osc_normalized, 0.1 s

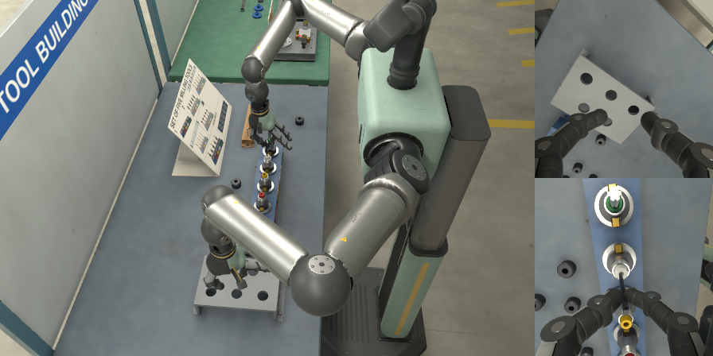R 422 -251 211, -8 -1 -100, -100 2 8, 0, tips 0 -10 145, 23 82 143, 0 8 147, -23 86 142. L 453 350 315, 1 0 -100, 85 52 1, 32, tips 0 26 145, 23 -103 129, 0 -24 146, -23 -102 129. Base. Camera 259 891 1346, 9 -65 -75, -99 -9 -5

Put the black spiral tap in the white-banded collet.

[0.000, 0.000, 0.000, 0.000, 0.000, 0.000, 1.00, 0.000, 0.000, 0.000, 0.000, 0.000, 0.000, 0.000, 0.000, 0.000, 0.000, 0.000, 0.000, 0.000, 0.000, 0.000, 0.000, 0.000, 0.000, 0.49, 0.000, 0.000, 0.000, 0.000, 0.000, 0.000, 0.000, 0.000, 0.000, 0.000, 0.000, 0.000, 0.000, 0.000, 0.000]
